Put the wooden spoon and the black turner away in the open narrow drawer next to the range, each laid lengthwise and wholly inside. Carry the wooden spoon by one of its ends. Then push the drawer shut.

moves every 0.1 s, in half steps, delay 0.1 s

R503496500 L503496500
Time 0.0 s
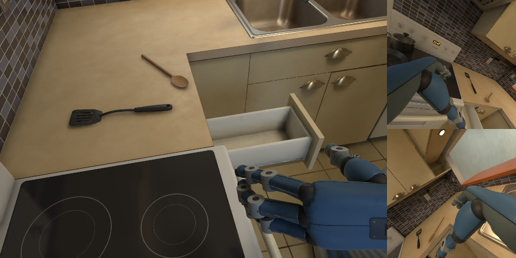C545 R572595514425538446437485576154t526483696i537667699m507668700r478668694e715500540 L533608329476547585596500528154t526517696i537333699m507332700r478331694e562482300

hold
Li502500500m501500500r500517502
R504498501 Li503500500m502500500r500566490
L504496501i504500500m503500500r502593454
Lm503500500r504577417
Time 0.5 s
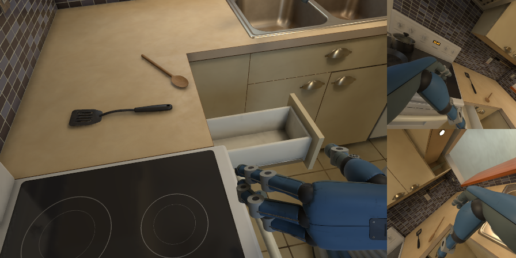C545 R572595514425539446437485576154t526483696i537667699m507668700r478668694e715500540 L532608329476547585596499528154t526517696i540333699m509332700r478401680e562482300

Lr504535428
hold
Lr500500489
Lt500499500i500501501m500501500
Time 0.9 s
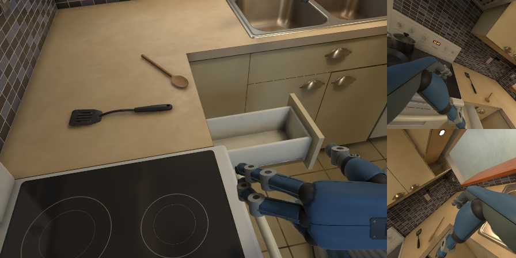C545 R572596514425538446437485576154t526483696i537667699m507668700r478668694e715500540 L533608329476548585596500528154t526518696i541333699m511332700r482436607e562482300

L497498513498500499500t500491502i500513501m500509500
L490500535497498498500t500486502i500515501m500512500
L478504567492494494500t500486501i500511500m500512500
L465506597490492490500i501510499m500512500
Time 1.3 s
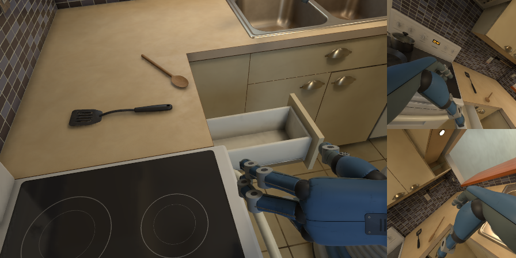C545 R572595514425539446437485576154t526483696i537667699m507668700r478668694e715500540 L530609335475549583596498529131t526504698i541349700m511346699r481436606e562481303

L456510618487490487500i500511500m500512500
L453510631485490486500t500500498i500511500m500512500
L451510637484488485500t500497498i500513500m500512500e533454653
L453510638484488485500t500490500i500512500m500512500e541456665
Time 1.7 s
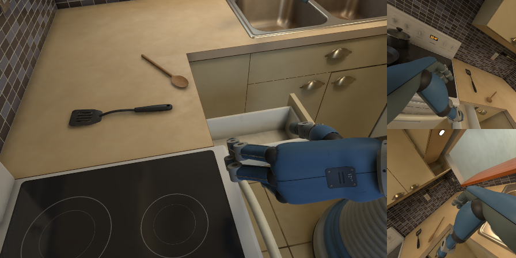C545 R572596514425539446437485576154t526483696i537667699m507668700r478668694e715500540 L523611353475556579594493534114t527500698i542362700m511360700r481436606e565473321

L451510640483488486500t500488500i500512500m500512500e551462672
L451512640483488486500t500488500i500512500m500512500e559470671
L450512641483488486500t500489500i500505500m500512500e566476669
L450512641484488485500t500489500i500505500m500505500e571486665
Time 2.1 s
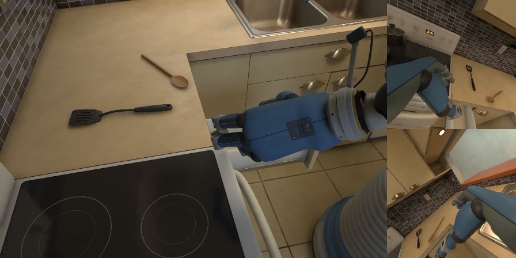C545 R572596514425539446437485576154t526483696i537667699m507668700r478668694e715500540 L513615377475565572590488542081t527484698i542377700m511377700r481436606e573468346

L450510641485488486500t500489500i500503500m500504500e577494662
L449510640485488486500t500489500
L449512640484488488500t500498500i500502500m500504500
L449512640483488486500t501490499i500507499m500507499r500499496
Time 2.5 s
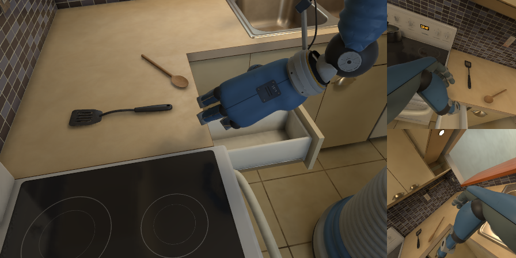C545 R573596515425538446437485576154t526483696i537667699m507668700r478668694e715500540 L504618399477572565586484549068t527474698i542380700m511381700r481436606e585467368

L449512640483488486500t500498500i500501500m500501500r500499500
L447510642484488488500t500489499i500503500m500503499r500500498
L447512642484488488500t499502500i500496500m500496500r500501502
L447512642486490489500i500497500
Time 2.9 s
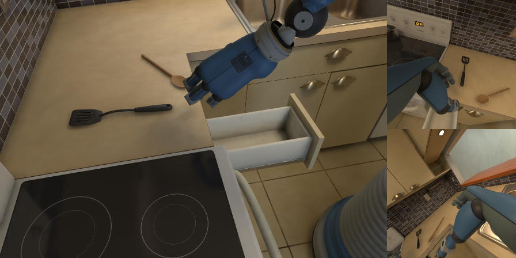C545 R573596515425538446437485576154t526483696i537667699m507668700r478668694e715500540 L496621419479579558581482555057t527466697i542383699m511383699r481435605e597473389

L453510631487490490500r500500502
L459508610489492491500
L467506591492494494500
L470504581494494495500e512576560
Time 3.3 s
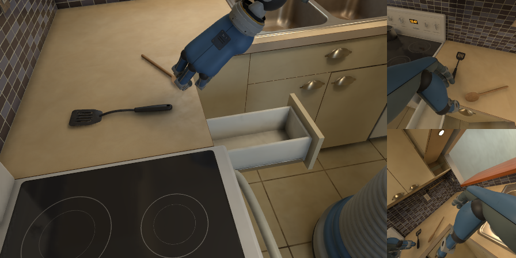C545 R573596515425538446437485576154t526483696i537667699m507668700r478668694e715500540 L489624439483585550577479561065t526471698i542380700m511380699r481435606e604484405

L467506588491494495500e491578547
L459508600489492494500e473582535
L459508595489492494500e460580525
L465506577492492497500e455570513
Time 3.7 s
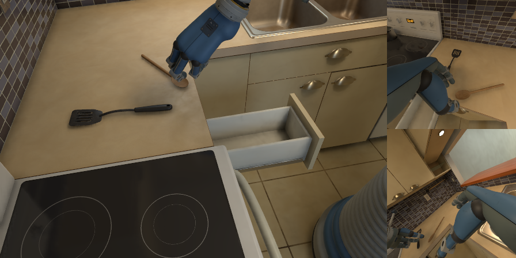C545 R573596515425538446437485576154t526483696i537667699m507668700r478668694e715500540 L483626455485589544573479566065t526471698i542380700m511380699r481435607e603495410

L477502546e463548504
Le474532500
hold
hold
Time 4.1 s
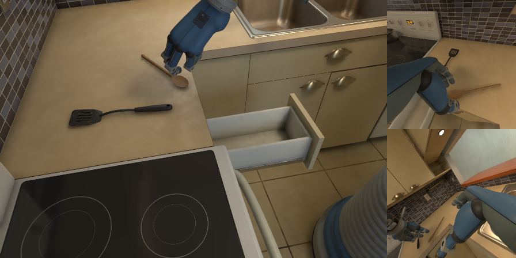C545 R573596515425538446437485576154t526483696i537667699m507668700r478668694e715500540 L481626459485589543572480567065t526471698i542380700m511380699r481435607e600499411

hold
hold
hold
hold
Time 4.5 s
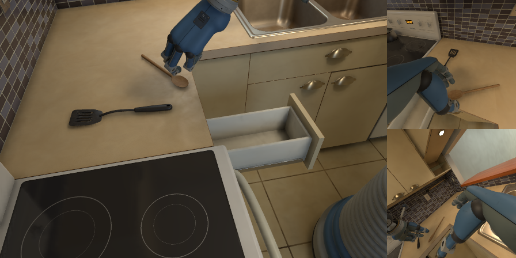C545 R573596515425538446437485576154t526483696i537667699m507668700r478668694e715500540 L481626459484589543572480567065t526471698i542380700m511380699r481435607e600499411

L502496494
L502494494
hold
hold
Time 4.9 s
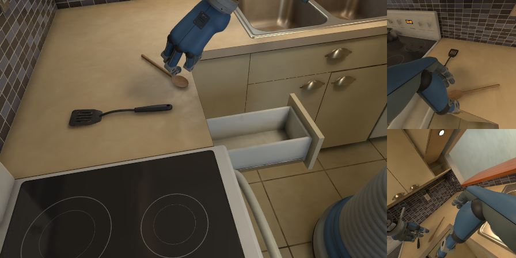C545 R573596515425538446437485576154t526483696i537667699m507668700r478668694e715500540 L481626459484589544572480567065t526471698i542380700m511380699r481435607e600498410

hold
L496506499496504492500
L489514501493508487500e426528468
L479524504487512477500e397546453
L469530507484516472500
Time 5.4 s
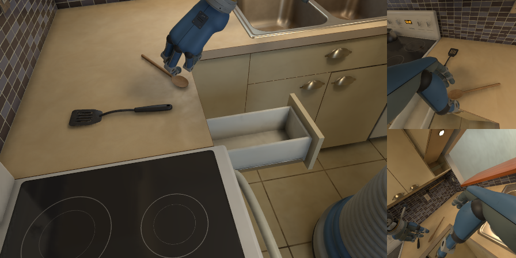C545 R573596515425538446437485576154t526483696i537667699m507668700r478668694e715500540 L480628459491591540573478565065t526471698i542380700m511380699r481435607e593500407

L467534507482520468500
L467536507482520468500
L473534505477518477500
L481534505472514491500
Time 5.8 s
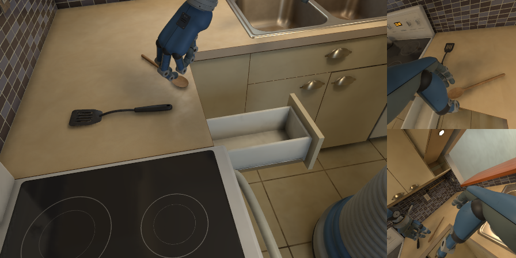C545 R573596515425539446437485576154t526483696i537667699m507668700r478668694e715500540 L476635460511595528574474561065t526471698i542380700m511380699r481435607e577515400

L495532506465510506500
L504530508462506519500
L511530509466502524500
L514534508473502525500
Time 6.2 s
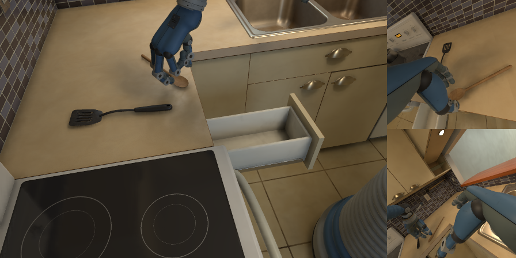C545 R573596515425538446437485576154t526483696i537667699m507668700r478668694e716500540 L474640460509599510577487562065t526471698i542380700m511380699r481435607e577534406

L512540504480502520500
R499496494 L510542497
L508536496
hold
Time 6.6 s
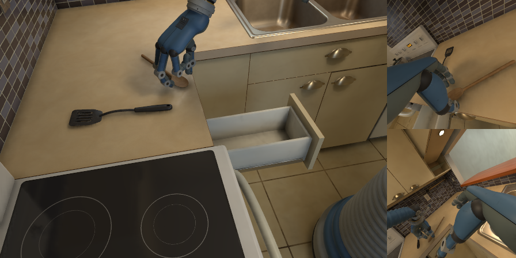C545 R573596515425538446437485576154t526483696i537667699m507668700r478668694e715500540 L474647461499600497578502562065t526471698i542380700m511380699r481435607e580548408

hold
hold
hold
Lt501494500i500504500m500504500
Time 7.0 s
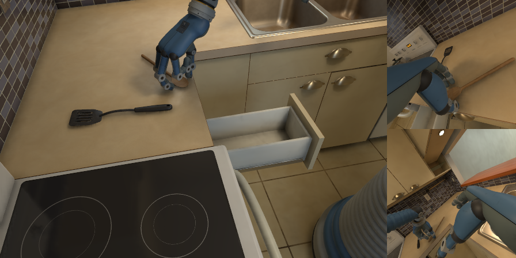C545 R573596515425538446437485576154t526483696i537667699m507668700r478668694e715500540 L474648462499600498578502562065t526471698i542380700m511380699r481435607e579549408

R500496497
Li500504500m500504500
L510500487t501496500i500504500m500504500
Li500504500
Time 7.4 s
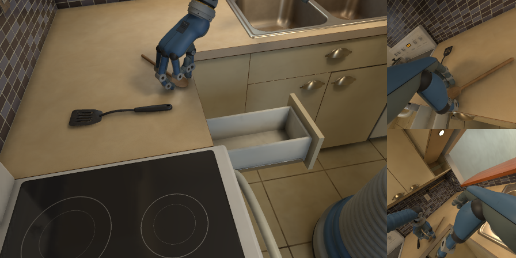C545 R573596515425538446437485576154t526483696i537667699m507668700r478668694e715500540 L474648462499600498578501562056t526467698i542385700m511385699r481435607e579549408

Lt500496500i500504500m500504500
Li500504500m500504500
Lt500496500i500504500
Lt500496500i500504500m500504500
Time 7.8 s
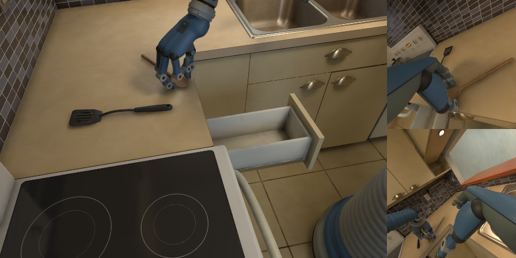C545 R573595515425538446437485576154t526483696i537667699m507668700r478668694e715500540 L474648462499600499578501562049t526465698i542390700m511390699r481435607e579549408

Lt500495500i500504500m500504500
Lt500495500i500504500
Lt500495500i500504500m500504500
Lt500499500i500504500m500499500
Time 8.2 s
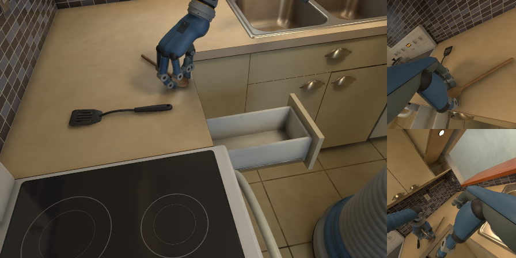C545 R573595515425538446437485576154t526483696i537667699m507668700r478668694e715500540 L474648462499600499578501562043t526462698i542394700m511393699r481435607e579549408

Lt501497499i500500499m500499500
Lt501494499i500501500m501500500r500500498
Lt501493499m500502500r500500495
L510500487
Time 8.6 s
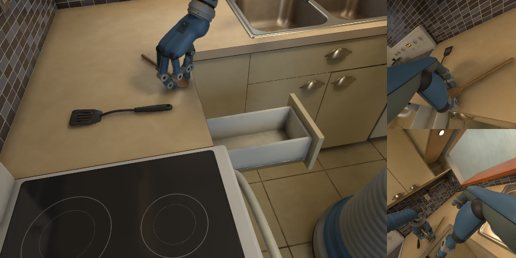C545 R573596515425538446437485576154t526483696i537667699m507668700r478668694e715500540 L474648462499600499578501562041t526461698i542395700m511393699r481435605e579549408

L505500487502508501500t500494499i500503499m500502499r500500495
L502500481502516501500m500502499r500499496
L497500478500528500500r500499496
L494500475499536502500m500502500r500499497
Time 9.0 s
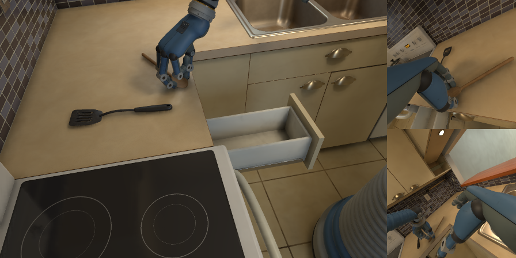C545 R573596515425538446437485576154t526483696i537667699m507668700r478668694e715500540 L473648461499600499583501556039t526460698i542396699m511394699r481434598e581540410

L489500476499542502500
L487500475502544501500
L485500473502546501500
L485500473500546500500
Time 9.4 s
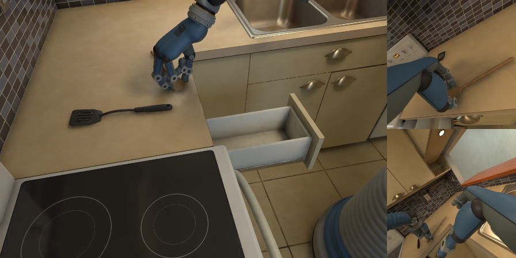C545 R573595515425538446437485576154t526483696i537667699m507668700r478668694e715500540 L471648458499600499593502538039t526460698i542396699m511394699r481434597e583527409

L484500475500546500500
L484500475500546500500
L483500474502546501500
L484502475502546501500
